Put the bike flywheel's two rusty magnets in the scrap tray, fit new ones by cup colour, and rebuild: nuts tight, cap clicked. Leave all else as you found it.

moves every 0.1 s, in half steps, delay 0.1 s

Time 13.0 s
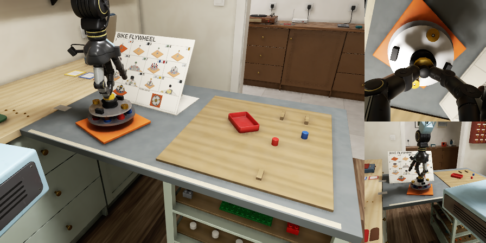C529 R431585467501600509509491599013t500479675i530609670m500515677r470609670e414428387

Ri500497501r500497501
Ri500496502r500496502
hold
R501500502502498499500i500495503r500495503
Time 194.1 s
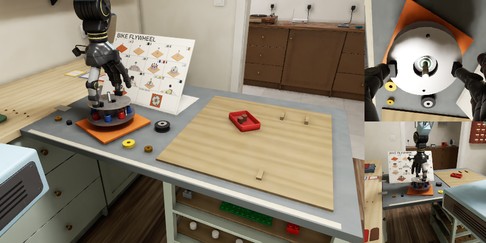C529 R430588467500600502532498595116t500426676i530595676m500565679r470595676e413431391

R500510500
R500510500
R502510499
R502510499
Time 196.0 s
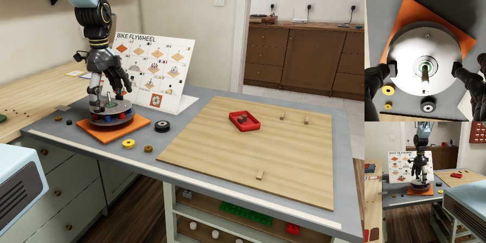C529 R430592467501600502532497595116t500426676i530595676m500565679r470595676e413433394

R500496500
hold
hold
hold
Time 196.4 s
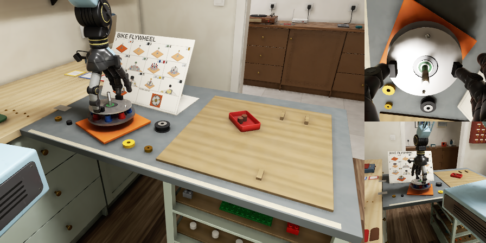C529 R430592467501600502532498595116t500426676i530595676m500565679r470595676e413433393

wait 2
R500500500
R498500501
hold
R497500500
R497500497
R499502496
R502502496
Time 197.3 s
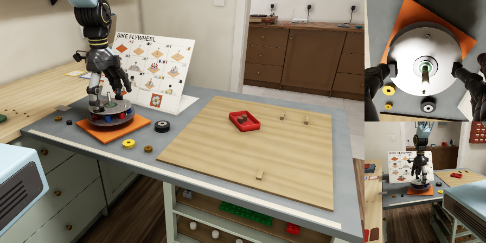C529 R430592467501600502532498595116t500426676i530595676m500565679r470595676e413433393

R503502497
R504500499
R506500501
R504502502
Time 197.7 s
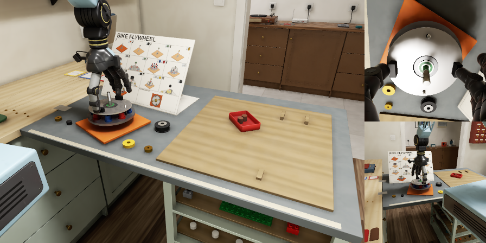C529 R430592466501600503532497595116t500426676i530595676m500565679r470595676e413433393

R501502504
hold
R497500503
hold
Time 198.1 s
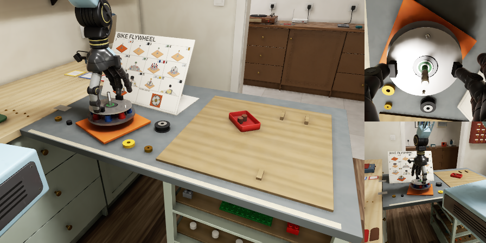C529 R430592467501600502532498595116t500426676i530595676m500565679r470595676e413433394

R497502500
R502502499
R502502499
hold
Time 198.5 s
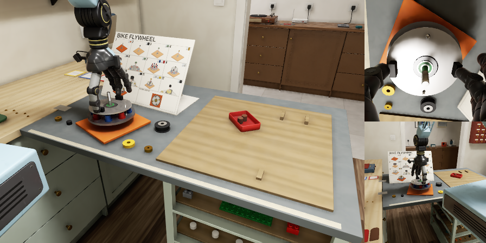C529 R430592467501600502532497595116t500426676i530595676m500565679r470595676e413433393

hold
R499498498
R499496498
R500496500
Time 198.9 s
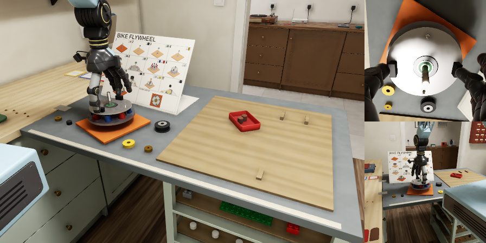C529 R430592467501600503532497595116t500426676i530595676m500565679r470595676e413433393

hold
hold
hold
hold
